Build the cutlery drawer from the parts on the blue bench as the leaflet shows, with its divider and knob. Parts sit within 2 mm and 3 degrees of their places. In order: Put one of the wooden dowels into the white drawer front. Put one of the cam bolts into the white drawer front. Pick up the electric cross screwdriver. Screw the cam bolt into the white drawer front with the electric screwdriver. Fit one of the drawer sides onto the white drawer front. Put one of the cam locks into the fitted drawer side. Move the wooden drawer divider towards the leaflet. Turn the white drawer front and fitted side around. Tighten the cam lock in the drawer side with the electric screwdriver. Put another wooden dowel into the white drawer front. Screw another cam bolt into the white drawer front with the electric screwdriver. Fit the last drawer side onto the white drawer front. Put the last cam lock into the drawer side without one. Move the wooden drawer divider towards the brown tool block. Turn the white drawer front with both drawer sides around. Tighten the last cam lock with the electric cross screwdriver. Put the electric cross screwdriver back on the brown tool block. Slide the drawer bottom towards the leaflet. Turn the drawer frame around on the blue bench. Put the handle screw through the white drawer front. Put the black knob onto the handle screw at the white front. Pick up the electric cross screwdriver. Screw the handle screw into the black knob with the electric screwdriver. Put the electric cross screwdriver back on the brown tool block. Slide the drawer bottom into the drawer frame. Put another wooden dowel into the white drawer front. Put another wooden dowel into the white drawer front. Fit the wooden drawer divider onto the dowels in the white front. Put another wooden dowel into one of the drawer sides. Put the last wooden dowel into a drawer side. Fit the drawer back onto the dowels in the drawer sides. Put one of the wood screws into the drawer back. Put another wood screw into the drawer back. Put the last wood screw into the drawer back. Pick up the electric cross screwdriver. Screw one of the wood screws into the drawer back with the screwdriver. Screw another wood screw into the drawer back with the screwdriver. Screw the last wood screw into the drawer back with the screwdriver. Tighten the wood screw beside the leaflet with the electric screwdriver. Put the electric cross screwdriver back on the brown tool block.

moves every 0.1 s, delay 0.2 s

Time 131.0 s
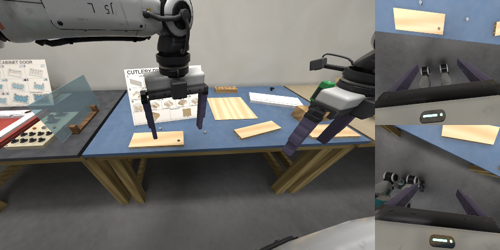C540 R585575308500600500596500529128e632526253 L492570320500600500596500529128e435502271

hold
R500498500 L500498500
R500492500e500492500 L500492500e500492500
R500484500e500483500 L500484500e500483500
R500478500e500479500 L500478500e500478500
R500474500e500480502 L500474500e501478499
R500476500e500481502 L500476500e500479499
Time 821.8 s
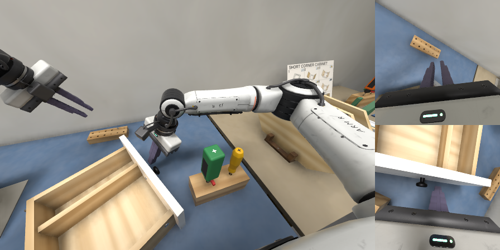C540 R465607319463593499434474570000e565542318 L407571351514586549563454562019e378534248

L501527521503510516500
L501529520503510516500
L501530520502510516500
L500530519501511516500
L501530519501511516500
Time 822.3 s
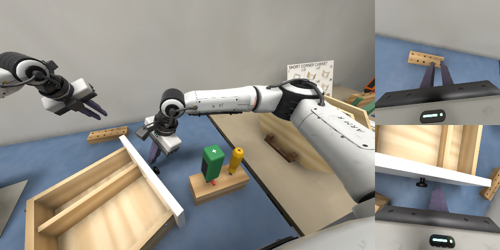C540 R465607319463593499434474570000e565542318 L407586363499585552585473545019e384538257

L501529519501510515500
L501527518501509514500
L500522515501507512500
L500512508500504507500
hold
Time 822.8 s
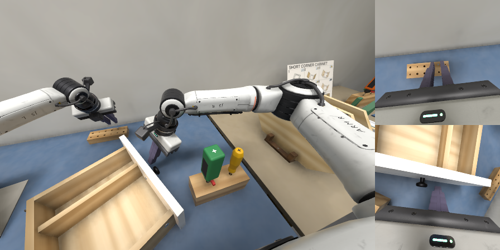C540 R465607319463593499434474570000e565542318 L408601373486582555596498528019e393543265

L500499500
L500500500
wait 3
L500509503501500500500
L500517505
R500500500 L500518505
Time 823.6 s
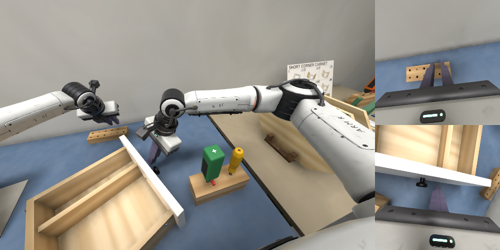C540 R465607319463593499434474570000e565542318 L408602374485582555596500527019e394544266

L499514503
L499510502
L499508501
L500505501
hold
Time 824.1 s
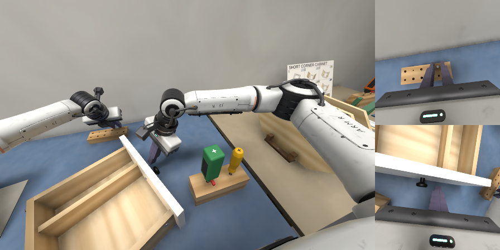C540 R465607319463593499434474570000e565542318 L407610376485582556596500527019e395548267

hold
L500500500500500500481
hold
hold
hold
hold
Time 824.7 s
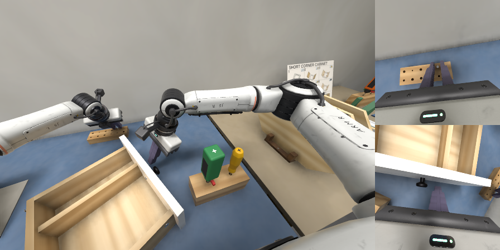C540 R465607319463593499434474570000e565542318 L408611376485582555596500527008e396548267

hold
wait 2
R504488496495500497500 L500490500
R509474491490500493500 L500479500
R511464487487500491500 L500474499
R513462484486501489500 L500476498500500499500
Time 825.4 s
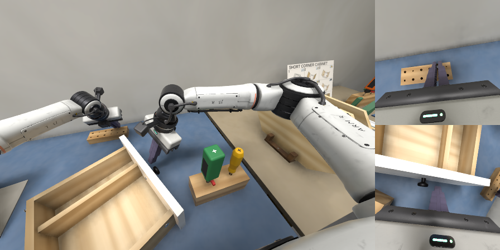C540 R466603318466594494433480572000e565541318 L408608376485582556596500527006e395547267

R515464482485501488500 L502476493500497495500
R518469480485500488500 L505474486501494491500
R524480474486500488500 L508471480502492487500
R530491469486500488500 L508468478502490485500
R533497466486500487500 L508468476500490484500e483486481
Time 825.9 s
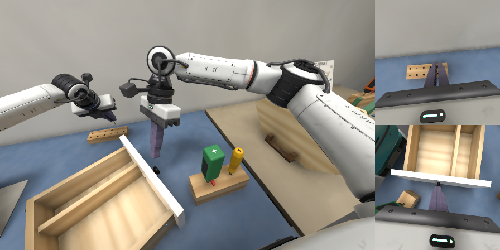C540 R476584306487593467434517573000e559532317 L410592370490582556593487534006e389540262

R533501467486500486500 L508471475500490484500
R529509470487500486500 L506480470500490484500
R524519475487500486500 L503490465499490484500
R520529480487499486500 L500499462498491484500
R516534484488499486500 L498505459498491484500
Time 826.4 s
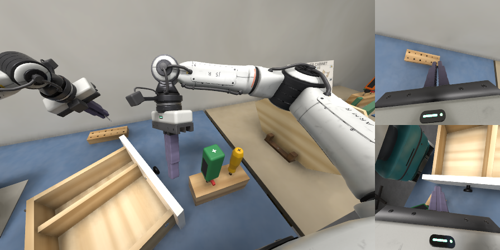C540 R492587289509582444442550565000e561536318 L413579355504582557577461551006e379536250

R513532487489499488500 L498507458497490484500
R510525490492500490500 L499507457497490484500
R506514495496500494500 L499506458497490484500
L498506457496490484500
L498506457496491484500
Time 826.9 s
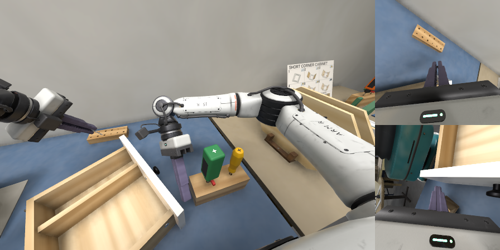C540 R499602283524568431454571553000e556547318 L412582332518581555552444565006e368541228

R500500500 L499507458496491484500
L499506458495491484500
L499506457494491484500
L498506458494491484500
L498505458494491485500
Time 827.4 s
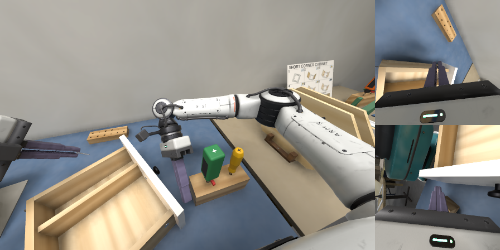C540 R499602283524568431454571553000e556547318 L411585308532578553521439577006e364543202

L498505457493491485500
L498505457493492485500
L498506458492492485500
L499506458492492485500e517496458
L499505458492492485500e519500461
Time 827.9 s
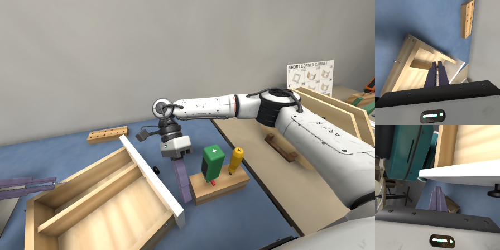C540 R499602283524568431454571553000e556547318 L409588285544574550490448585006e370541176

L498505458491492485500e521499464
L498505457491493486500
L498505457490493486500
L498505457490493486500
L498506457489493486500
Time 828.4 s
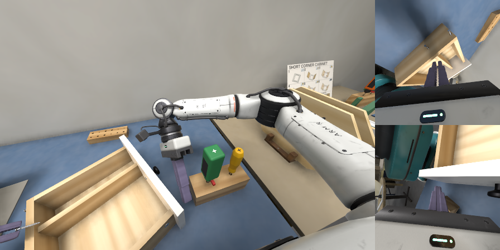C540 R499602283524568431454571553000e556547318 L408590261556568547465468588006e382539156

L498505458489494486500
L498505457489494487500
L497505457488494487500e519495485
L498504457488495487500
L498505458488495487500
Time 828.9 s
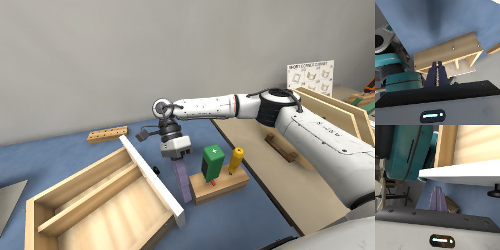C540 R499602283524568431454571553000e556547318 L407593240566562543450494586006e392536146

L499505459488495487500
L504507466487495487500
L511509476487495488500
L521512491487496488500
L530514503487496488500
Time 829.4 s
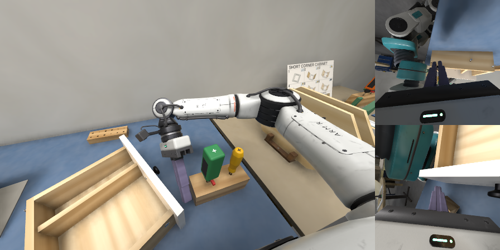C540 R499601283524568431454571554000e556547318 L408596218577552537443530577006e400530141

L535515509486496489500
L536515511486496489500
L532514510488497491500e484504512
L525511508491498493500e487505509
L513506504495499496500
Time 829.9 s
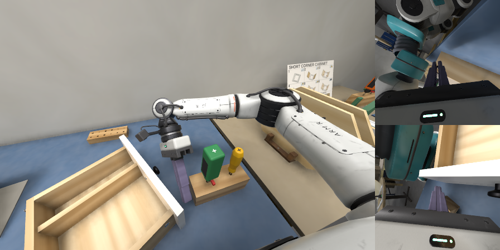C540 R499602283524568431454571554000e556547318 L426604222585543530448560561006e393529147

L504502501
L500500500
hold
hold
hold
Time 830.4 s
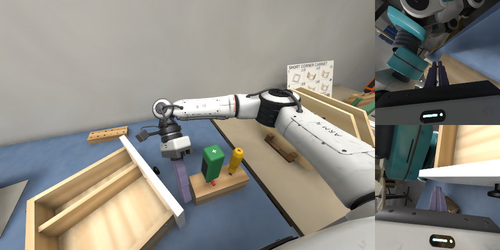C540 R499602283524568431454571554000e556547318 L430606223586541529450564558006e391530148

hold
R495500495
R490501491
R491501491
R494500494
R495500495
R496500496
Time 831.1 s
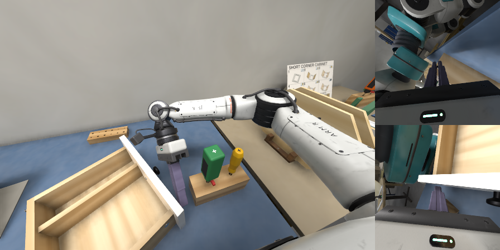C540 R495602280525568431454571554000e553548318 L430606223586541529450564558006e391530148

R497500497
hold
hold
hold
L505500499499499501500
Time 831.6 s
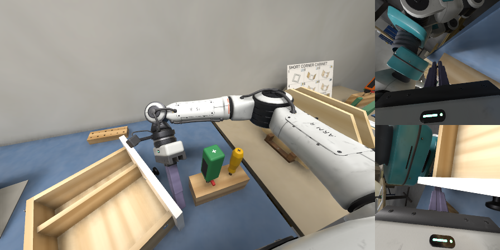C540 R494602279525568431454571554000e552548318 L430606223586541529450564558006e390530148

L509500498499498501500
L509499499
L505499501
R498500499 L503500503
L503501503
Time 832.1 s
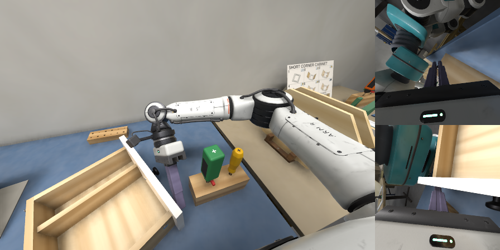C540 R494602279525568431454571554000e552548318 L433605222585542530448564557006e392529147

L502500502
hold
hold
hold
L501500501
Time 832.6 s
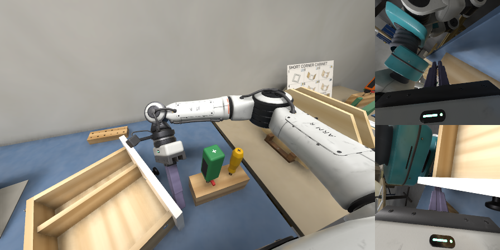C540 R494602279525568431454571554000e552548318 L434605224585542530448564557006e392529147

R498500498 L503500502
L504500503
R498500498499501501500 L504500504
R497500498 L505500504
R497500497 L505499504
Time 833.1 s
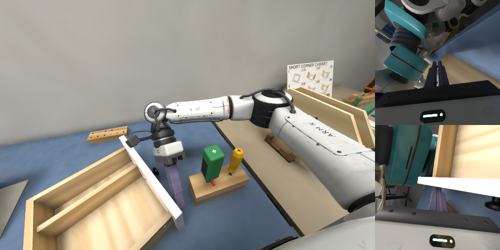C540 R494602279525568431454571554000e552548318 L435605225585542530448564557006e391529148

hold
R497500497
R497500497499501502500
hold
hold
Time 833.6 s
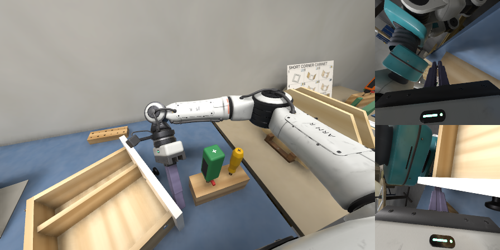C540 R494602279525568431454571554000e552548318 L436606225585543530448564556006e391529148

R498500498500500501500 L503500502
R499500500 L501500501501500499516
R503500503
R507499506499501500500 L501500501500500500500
R509499508
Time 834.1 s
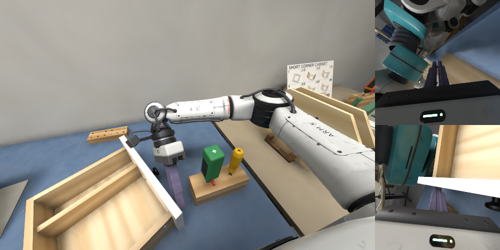C540 R494602279524569431453570554000e553547318 L436606225585542530448564557006e391529148

R507500507
R504500504
hold
hold
L499500499
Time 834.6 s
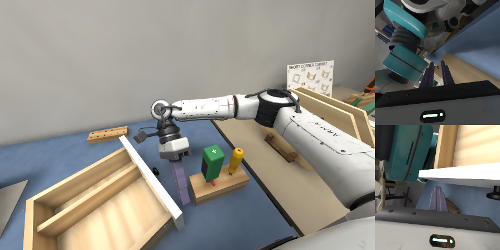C540 R497602282524568431454571553000e555547318 L436605225585543530448564557022e391529148

L493499496
L487497492
L486497491
L488497492
L493498495
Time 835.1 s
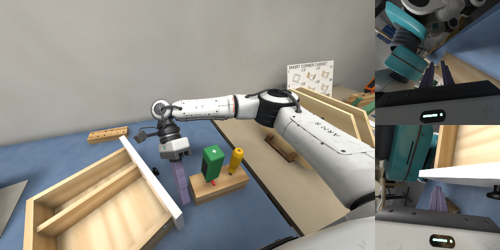C540 R497602282524568431454571553000e555547318 L432605223585543530448564557022e392528147

hold
hold
hold
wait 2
R500496500e500495500 L500496500e502498498
R500489500e500488500 L500488500e502491498
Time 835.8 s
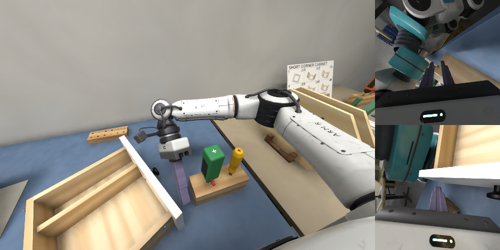C540 R497602282524568431454571553000e555547318 L430604221585543530448564557022e393528147

R500481500e500481500 L500481500e501483499
R500475500e500477500 L500476500e502478499
R500476500e500479500 L500476500e502479499
R500479500e500480500 L500478500e501479499
R500480500e500479500 L500480500e500479500
